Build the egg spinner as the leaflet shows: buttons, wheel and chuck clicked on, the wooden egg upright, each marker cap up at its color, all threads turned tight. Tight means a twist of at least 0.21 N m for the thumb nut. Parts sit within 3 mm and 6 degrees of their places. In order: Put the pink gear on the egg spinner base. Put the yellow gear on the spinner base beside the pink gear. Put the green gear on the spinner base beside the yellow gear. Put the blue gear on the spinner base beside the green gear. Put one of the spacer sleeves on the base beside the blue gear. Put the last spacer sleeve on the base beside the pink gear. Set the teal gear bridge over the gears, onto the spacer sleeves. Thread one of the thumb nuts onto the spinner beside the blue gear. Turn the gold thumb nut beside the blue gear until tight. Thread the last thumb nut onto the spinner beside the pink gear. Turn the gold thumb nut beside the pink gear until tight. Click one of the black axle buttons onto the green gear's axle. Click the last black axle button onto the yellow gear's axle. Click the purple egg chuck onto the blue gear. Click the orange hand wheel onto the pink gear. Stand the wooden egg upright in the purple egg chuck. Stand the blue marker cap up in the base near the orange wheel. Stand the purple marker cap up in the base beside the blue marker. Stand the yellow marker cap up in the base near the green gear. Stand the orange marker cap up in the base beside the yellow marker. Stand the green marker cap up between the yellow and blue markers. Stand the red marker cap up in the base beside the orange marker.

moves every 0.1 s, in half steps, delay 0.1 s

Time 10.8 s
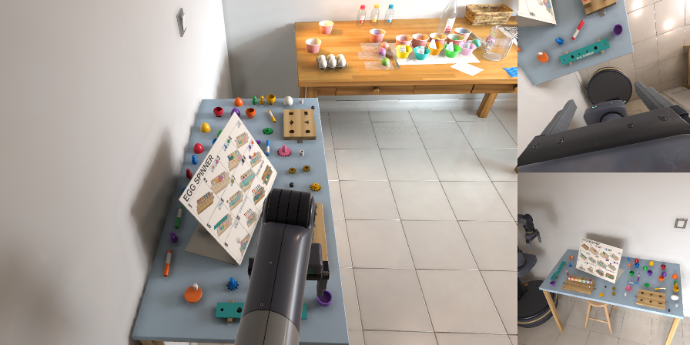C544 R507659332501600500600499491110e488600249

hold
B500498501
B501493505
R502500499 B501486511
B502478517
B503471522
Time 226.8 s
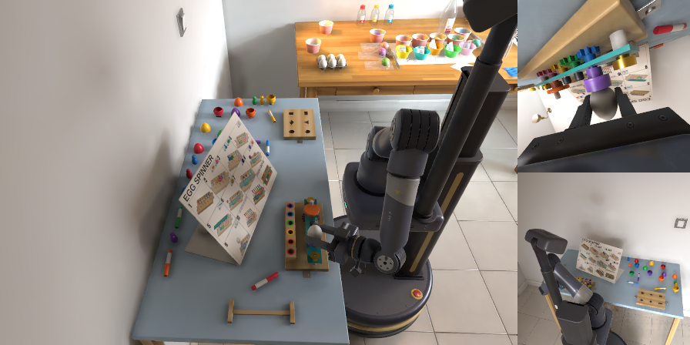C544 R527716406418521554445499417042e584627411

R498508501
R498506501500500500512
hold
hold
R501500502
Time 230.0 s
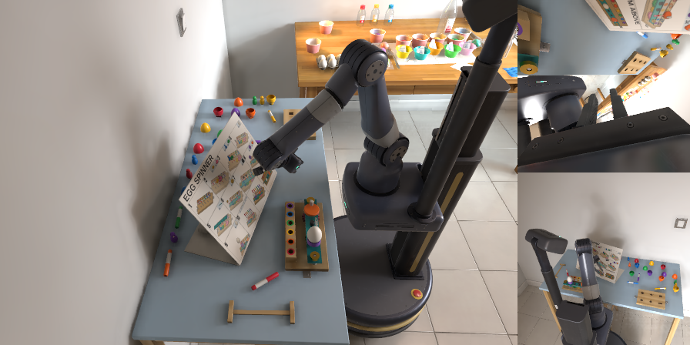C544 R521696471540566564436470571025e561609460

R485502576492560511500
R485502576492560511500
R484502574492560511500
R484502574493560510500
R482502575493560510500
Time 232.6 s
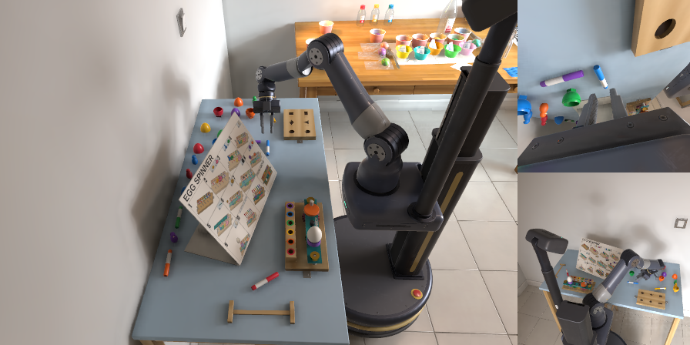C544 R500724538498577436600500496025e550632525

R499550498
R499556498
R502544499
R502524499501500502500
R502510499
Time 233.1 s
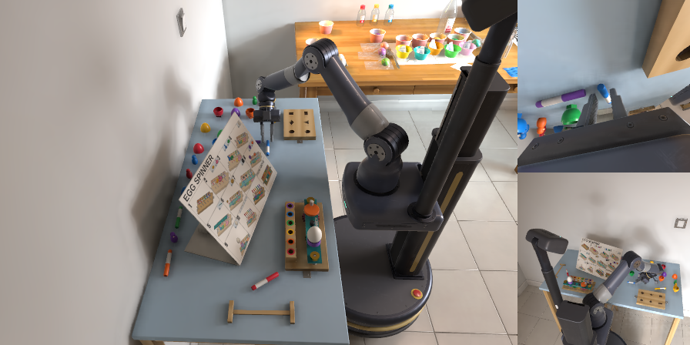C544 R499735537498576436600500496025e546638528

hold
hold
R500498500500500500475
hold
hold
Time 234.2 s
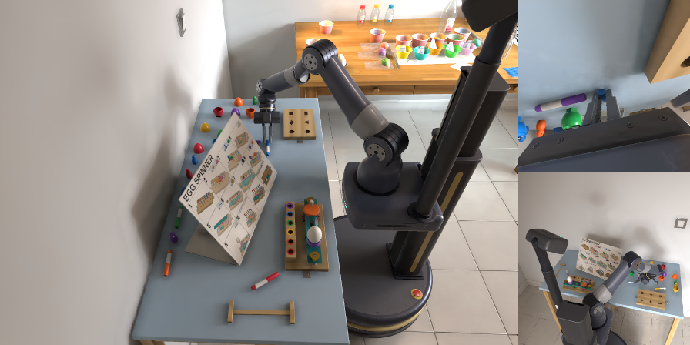C544 R500736537497577436600501497012e546637528

R503438474510490522500
R505420464516484530500
R507410453520478537500
R509408443523476540500
R510418436524474542500
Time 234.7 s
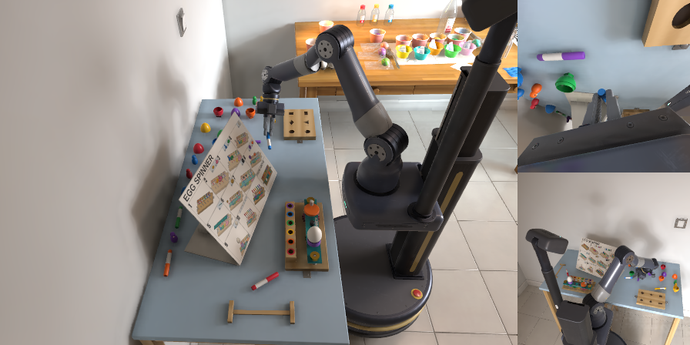C544 R500718529487582445597523511012e557620514

R512436426526472541500
R514456416529474537500
R517476404530474537500
R518490397530472537500
R518496392532472536500
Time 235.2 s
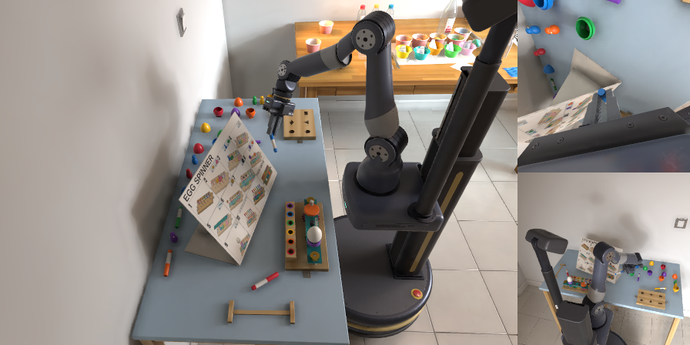C544 R503703507467586462576549544012e578603489

R518498392533474533500
R520498391535474532500
R519496394536474530500
R517496408532478525500
R514498423527482520500
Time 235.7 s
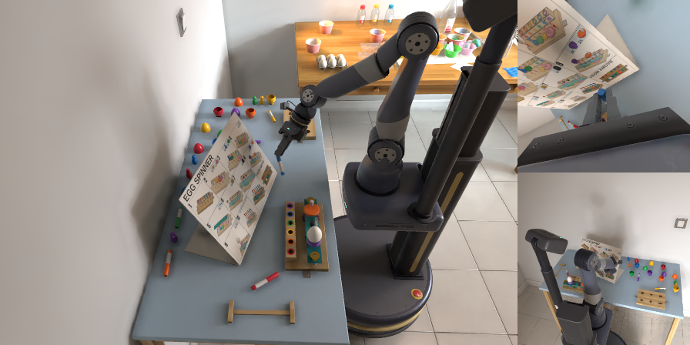C544 R508703478448583479545547576012e601600474

R512498432526484517500
R507498444520488515500
R505498458514492511500
R504500467512492507500
R505500469512492507500
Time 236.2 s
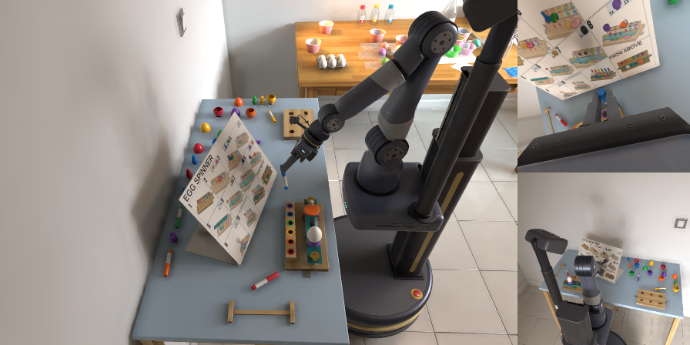C544 R511702460437577490527534590012e609600477

R505500469512494507500
R504502467512494507500
R507504463514492507500
R509506454519490509500
R509508443524488513500
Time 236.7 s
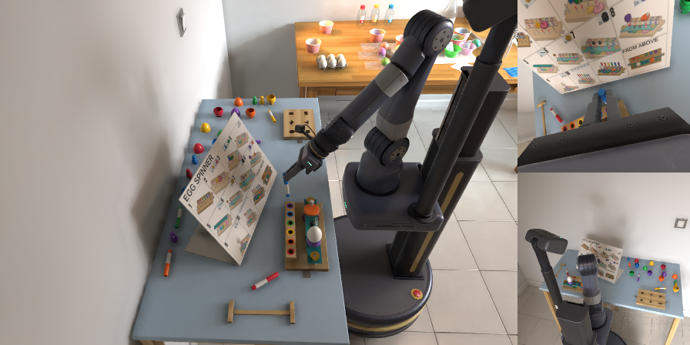C544 R513703451433574495518524595012e607600479

R507510439525488515500
R509512443524490513500
R507516450520490510500
R504516467512492507500
R502512486506496504500
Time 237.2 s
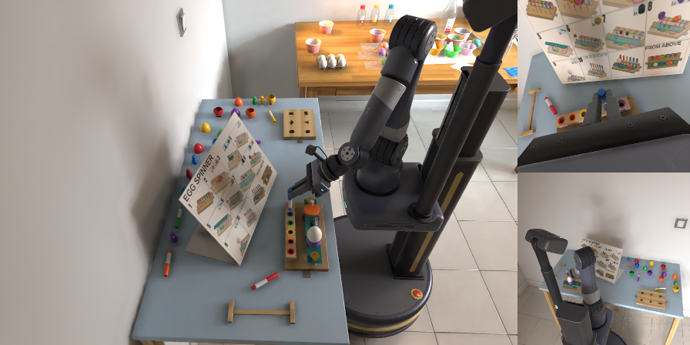C544 R515706435424565503507503600012e594600470

hold
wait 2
R501500502
hold
R500502504
hold
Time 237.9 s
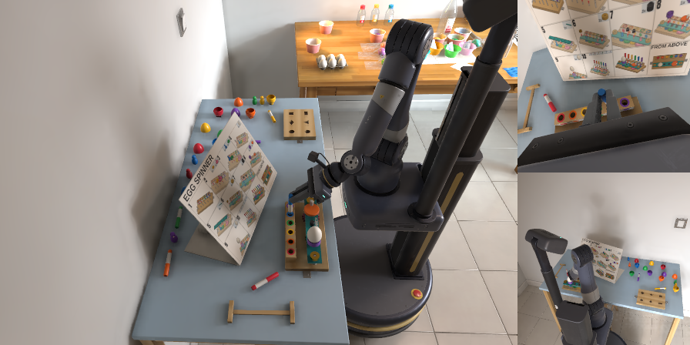C544 R515708433423564504505500600012e591600467

hold
hold
R501502502
R501504502
R499506503
R499508503
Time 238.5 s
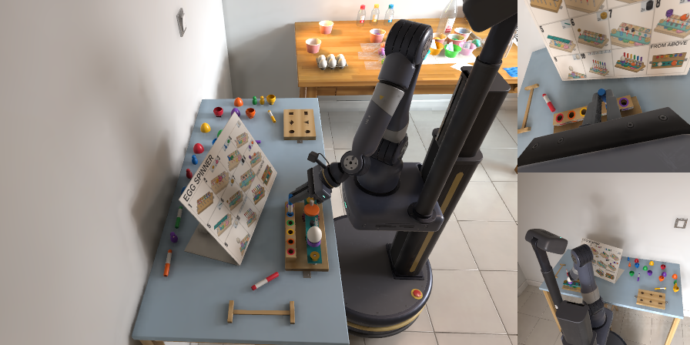C544 R515709434423564504505501600012e591600466

R500510500
R500510500
R501508502
R501508502
R500510500
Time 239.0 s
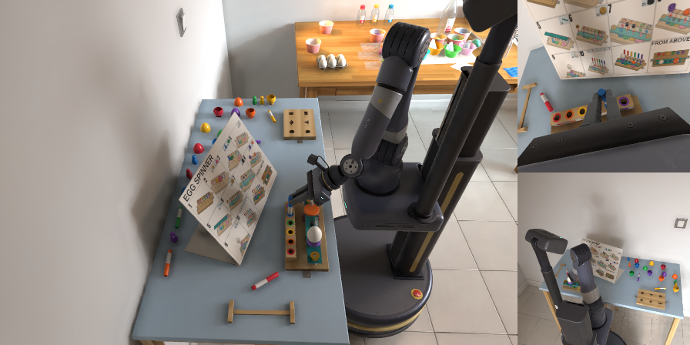C544 R515711434423564504505500600012e588601464

R501510502
R501510502
R501510502
R499510503
R499508503
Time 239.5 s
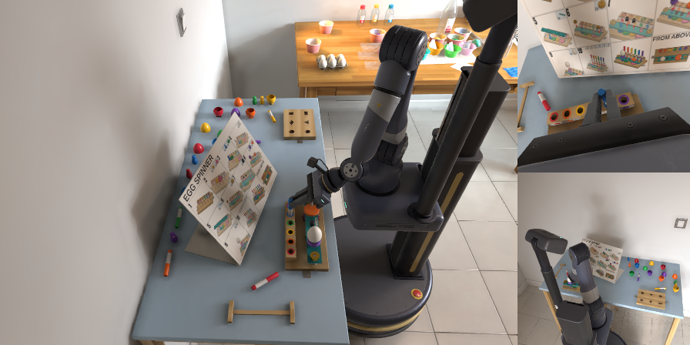C544 R515714434423564504505500600012e586602461

R501508502
R501508502499500498510
hold
hold
hold
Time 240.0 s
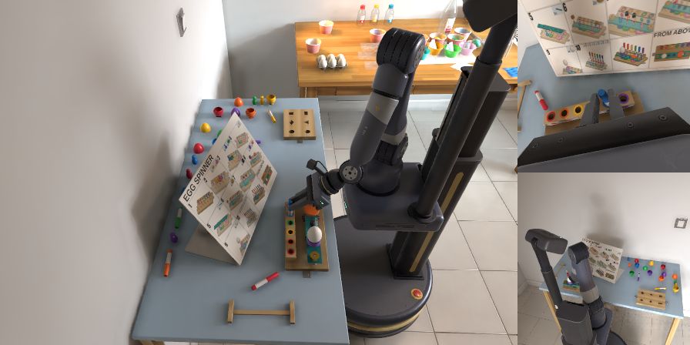C544 R515716434424565503505501600022e584602459

hold
R500500500
hold
hold
R501498502
R501490502
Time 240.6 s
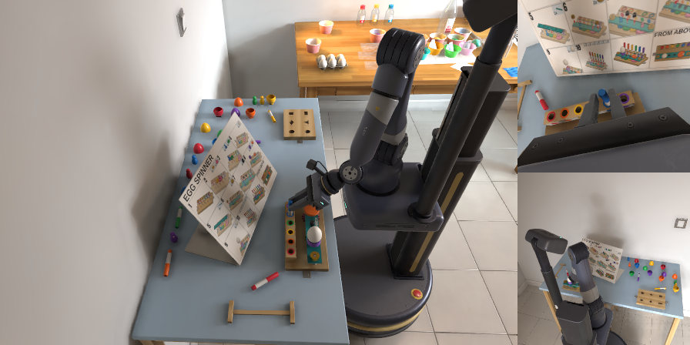C544 R515716434424565503505501600022e584602459

R501478502
R499462507
R497452517499502498500
R492450535499502494500
R484456556500500491500
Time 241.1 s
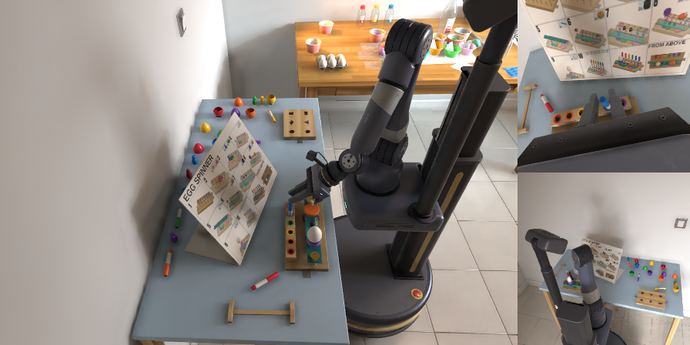C544 R515708436425566504506501600022e591600467

R478472581499500489500
R477488597499500489503
R478496594500500491500
R478500585500500491500
R479502578500502491500
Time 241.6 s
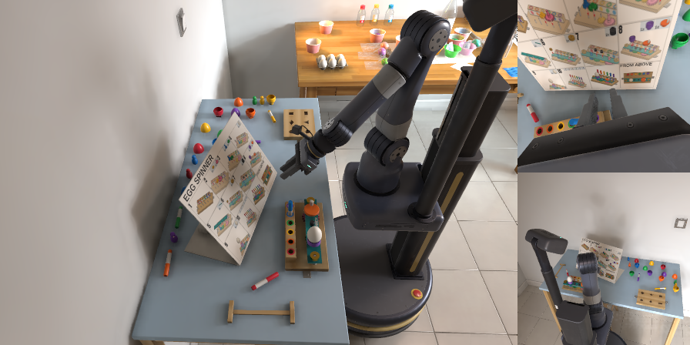C544 R509703459431573503506501600025e605600478

R482500570501502493500
R484500565502500495500
R484498560502500495500
R483500563501500493500
R482502570499500494500
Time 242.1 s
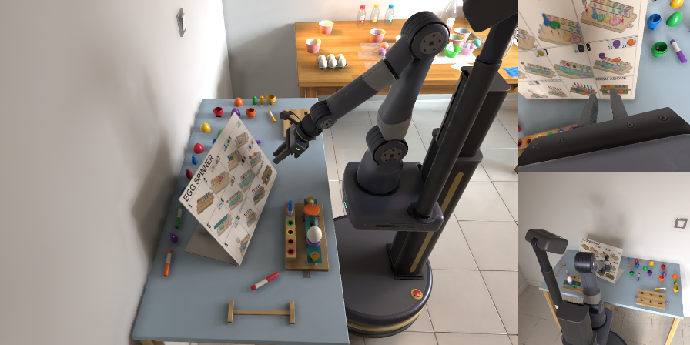C544 R504703477436577504507501600025e604600475

R482502575499500494500
R480500580501500493500
R474502596502500490500
R473504608501500488500
R471502613499500489500
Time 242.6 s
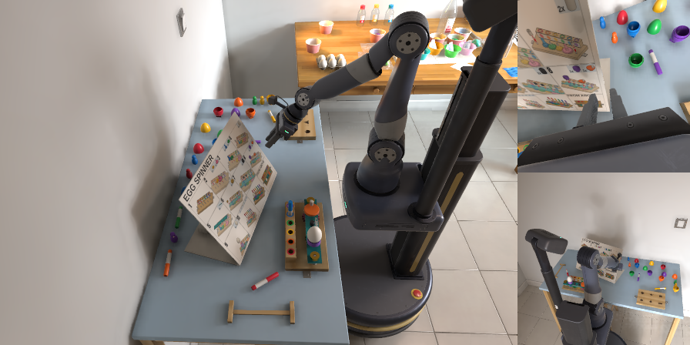C544 R498703500442582503507501600025e594600476

R473502612499500489500
R471502613501500488500
R472506606502502490500
R476516595501502488500
R480532580501500488500
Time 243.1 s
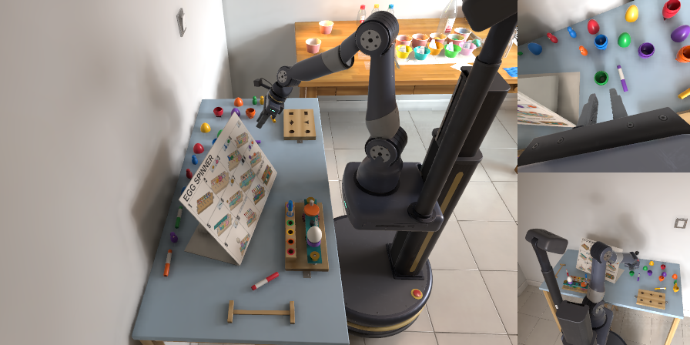C544 R491705530451587503507501600025e577603488

R486550560500500491500
R494564538501502493500
R499566516501502493500
R502556504
R500536500501500497500
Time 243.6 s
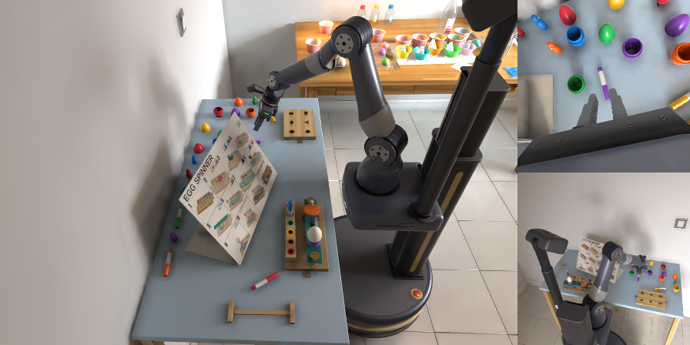C544 R488720542459591503507500600025e564610501

R502520499
hold
hold
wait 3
R501498497
hold
